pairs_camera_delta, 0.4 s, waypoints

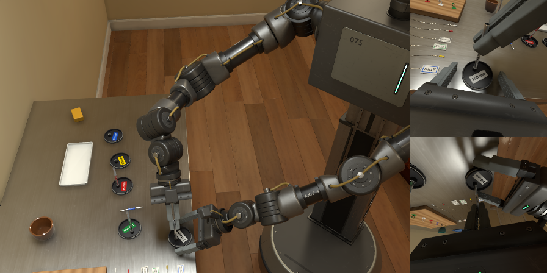R -85 245 1161, 10 98 16, 99 -12 11, 5. L -70 286 1213, -85 37 37, 1 -71 71, 93. Camera 1961, -1 -70 -71

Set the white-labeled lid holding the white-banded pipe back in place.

R: position x=-60 y=-85 z=+35 rotation rx=+0.1 ry=+8.0 rz=+8.1 grip=-5 | L: position x=+98 y=-40 z=-40 rotation rx=+0.4 ry=-0.7 rz=+1.1
